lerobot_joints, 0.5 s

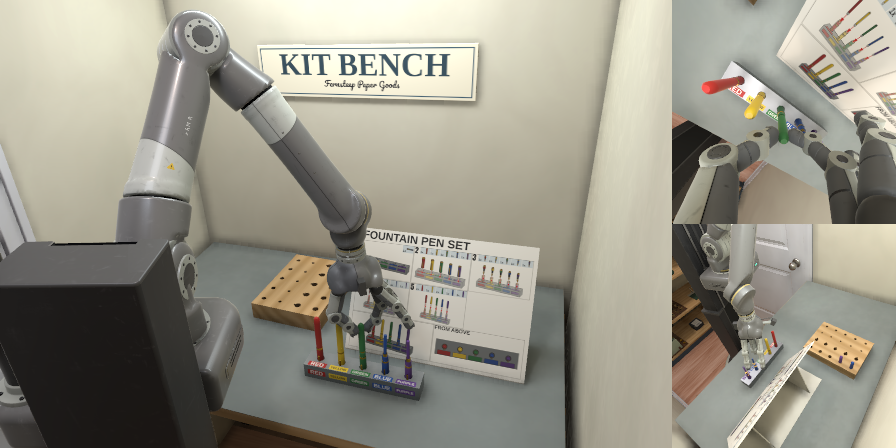R joints 3 37 -50 133 49 35 -37, 316 -303 155, 1 -7 -100, 32 -94 7, 9, tips 0 -18 175, 30 99 175, 0 14 177, -30 98 175. Torso joints 884. Base. Camera -603 -365 875, 89 10 -45, 8 -100 -6
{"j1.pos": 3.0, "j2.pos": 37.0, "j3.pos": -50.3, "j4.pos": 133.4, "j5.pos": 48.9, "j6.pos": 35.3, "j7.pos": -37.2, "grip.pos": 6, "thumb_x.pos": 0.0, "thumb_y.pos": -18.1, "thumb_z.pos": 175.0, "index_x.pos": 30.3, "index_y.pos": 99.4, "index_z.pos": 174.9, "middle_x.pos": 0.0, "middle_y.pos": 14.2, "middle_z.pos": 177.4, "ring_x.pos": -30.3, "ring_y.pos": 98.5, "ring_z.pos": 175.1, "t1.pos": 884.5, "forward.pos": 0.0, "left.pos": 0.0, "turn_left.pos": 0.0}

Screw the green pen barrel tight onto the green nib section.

{"j1.pos": -8.3, "j2.pos": 50.7, "j3.pos": -64.2, "j4.pos": 130.7, "j5.pos": 52.5, "j6.pos": 52.4, "j7.pos": 16.5, "grip.pos": 0, "thumb_x.pos": 0.0, "thumb_y.pos": -9.9, "thumb_z.pos": 172.2, "index_x.pos": 30.3, "index_y.pos": 99.8, "index_z.pos": 174.6, "middle_x.pos": 0.0, "middle_y.pos": 1.0, "middle_z.pos": 172.3, "ring_x.pos": -30.3, "ring_y.pos": 98.7, "ring_z.pos": 175.1, "t1.pos": 884.5, "forward.pos": 0.0, "left.pos": -0.1, "turn_left.pos": 0.0}
